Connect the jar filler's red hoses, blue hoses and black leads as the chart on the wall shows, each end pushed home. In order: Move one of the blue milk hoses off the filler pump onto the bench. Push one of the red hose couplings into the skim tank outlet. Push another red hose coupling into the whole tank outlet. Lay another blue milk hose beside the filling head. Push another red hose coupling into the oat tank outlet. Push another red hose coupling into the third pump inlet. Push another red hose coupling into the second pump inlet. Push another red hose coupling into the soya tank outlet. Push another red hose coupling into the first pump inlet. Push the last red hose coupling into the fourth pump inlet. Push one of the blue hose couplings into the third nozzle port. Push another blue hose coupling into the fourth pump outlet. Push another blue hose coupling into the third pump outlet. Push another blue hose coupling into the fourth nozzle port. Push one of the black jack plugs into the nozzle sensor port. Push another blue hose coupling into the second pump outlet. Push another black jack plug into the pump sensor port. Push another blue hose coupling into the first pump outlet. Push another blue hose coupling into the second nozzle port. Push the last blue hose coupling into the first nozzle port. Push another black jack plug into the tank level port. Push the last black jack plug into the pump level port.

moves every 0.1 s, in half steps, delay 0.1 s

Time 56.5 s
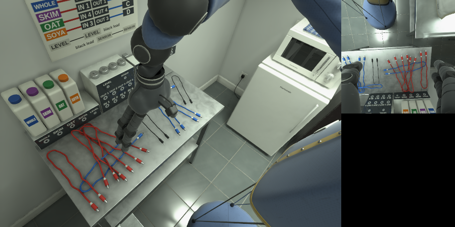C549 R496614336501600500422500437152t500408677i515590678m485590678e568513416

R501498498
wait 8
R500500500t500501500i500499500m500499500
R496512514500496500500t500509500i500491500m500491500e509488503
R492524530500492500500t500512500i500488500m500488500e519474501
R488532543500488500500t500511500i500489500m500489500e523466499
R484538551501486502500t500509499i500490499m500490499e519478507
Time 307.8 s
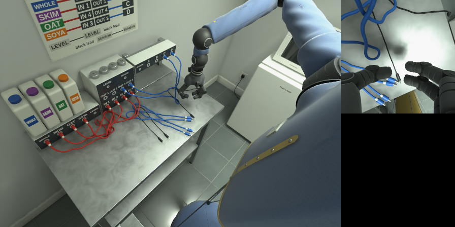C549 R550699448502600500595498531024t500476658i515523660m485522660e634566493

R517538445499442502500
R513526459499458502500
R508516470501472502500e509534502
R503506482500486500500e515530502
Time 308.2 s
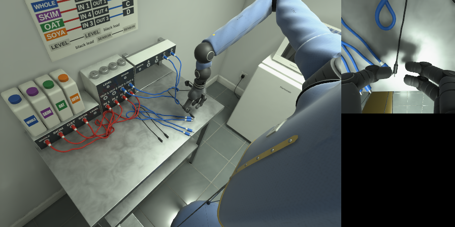C549 R553708437500600500573500568024t500476658i515523660m485522660e629571494

R503500495e515514500
R499498498500500500500e513502500
Re512506498
hold
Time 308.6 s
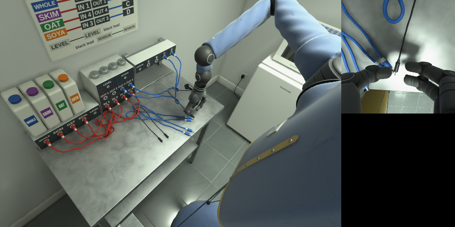C549 R554710435500600500568500573024t500476658i515523660m485522660e630576494

hold
R495502506500506500500
R495516512500512500500
R494522516500514500500
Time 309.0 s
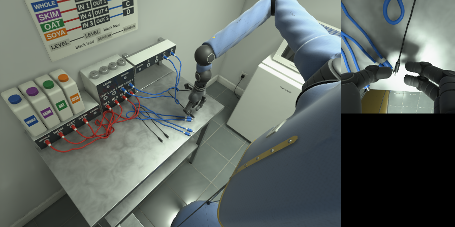C549 R553710435500600500570500572024t500476658i515523660m485522660e630576494

R494524516500514500500
R497534509
R501542502e496518501
R513528502501492502500e517510501
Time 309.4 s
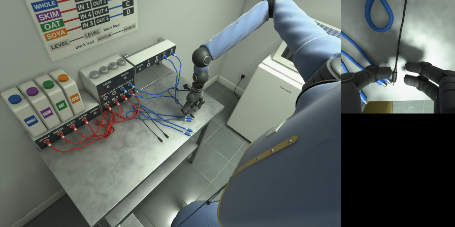C549 R552717439501600500576500565024t500476658i515523660m485522660e629579494

R527508506501484502500e546508501
R535500506500482500500e556516498
R532500503500486500500e555526496
R519500501502492499500e537522499
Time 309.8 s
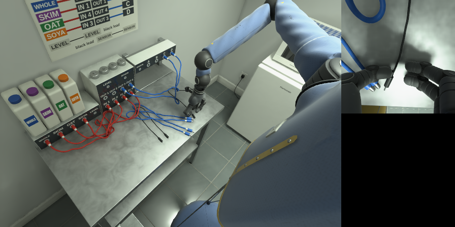C549 R557721441500600499569500572024t500476658i515523660m485522660e635582494

hold
hold
R499498498500500500500
hold
